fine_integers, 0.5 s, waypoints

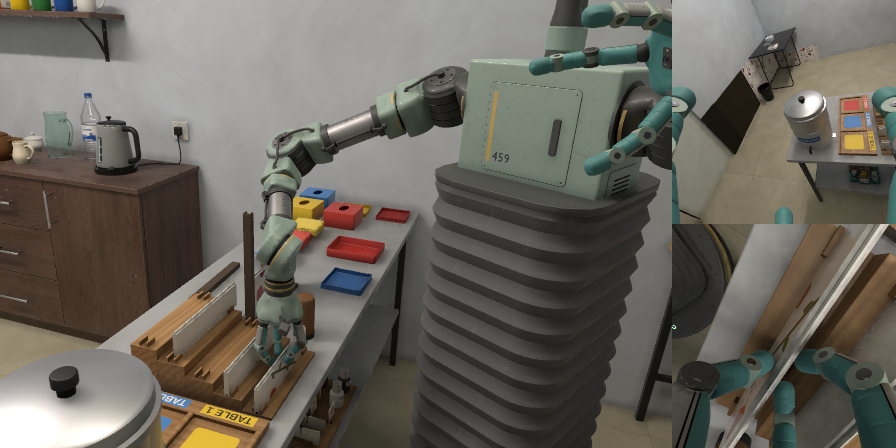R 410 -303 65, 0 0 -100, 50 -87 0, 21, tips 0 -18 147, 16 9 147, -17 10 147. L 422 211 656, 74 -61 -29, -59 -79 15, 142, tips 0 82 147, 71 -41 147, -71 -41 147. Base. Camera 957 450 694, -64 -69 -34, -75 66 4
40997,-30311,6451,-30329,-8052,-19,2136,0,-1820,14688,1624,927,14707,-1653,965,14690,42201,21103,65636,21176,-5717,14786,14210,0,8201,14656,7109,-4106,14652,-7108,-4106,14653,0,0,0

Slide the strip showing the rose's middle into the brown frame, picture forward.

40939,-30305,5816,-30322,-8067,7,1053,0,-1570,14613,1336,735,14625,-719,426,14641,42201,21126,65636,21169,-5721,14800,14210,0,8202,14656,7110,-4106,14652,-7109,-4107,14652,5,16,4
